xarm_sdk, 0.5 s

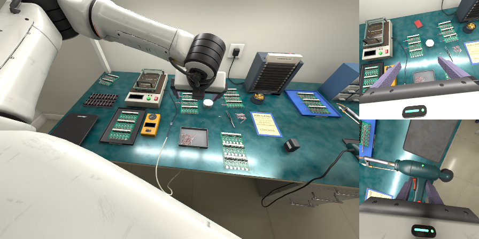R 619 -446 140, 5 -7 -100, -84 -54 0, 45. L 511 154 200, 53 20 -82, 35 -94 0, 128. Base. Head 27 50. Camera 139 35 521, 57 29 -76, 45 -89 0
right.set_servo_cartesian([618.5, -445.6, 139.9, -179.7, -4.7, -57.2])
right.set_gripper_position(296)
left.set_servo_cartesian([511.0, 153.9, 200.3, 179.8, -34.8, 20.6])
left.set_gripper_position(850)
base.move(0.0, 0.0, 0.0)
head.move(27.0, 49.9)

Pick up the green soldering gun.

right.set_servo_cartesian([605.3, -426.2, 172.6, -182.7, -9.5, -45.7])
right.set_gripper_position(258)
left.set_servo_cartesian([513.6, 197.1, 227.2, 179.8, -34.8, 20.6])
left.set_gripper_position(784)
head.move(26.8, 49.9)
